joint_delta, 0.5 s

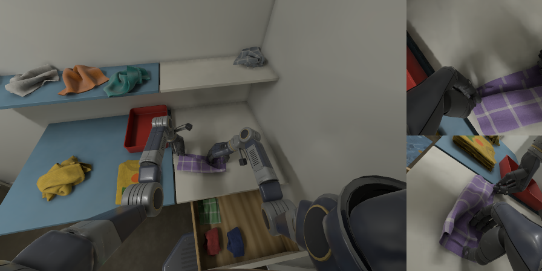R joints 27 21 -26 70 46 -82 -82, 477 -161 775, 1 0 -100, 25 97 1, 44, tips 15 17 124, 21 76 125, 4 76 125, -13 76 122, -27 79 109. L joints -22 44 16 41 -1 -78 4, 544 19 787, -54 -10 -84, -84 19 51, 0, tips 10 -51 119, 20 -45 121, 3 -61 128, -13 -60 122, -29 -61 110. Torso joints 637. Base. Head -10 52. Camera 112 -18 1492, 60 -10 -79, -17 -98 0

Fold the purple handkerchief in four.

R500499500495500503497499t501501500i499499500m500500500r500500500l500500500 L503508499489499503499532t504527505i501474504m501491498r500489499l502488499 B500500500
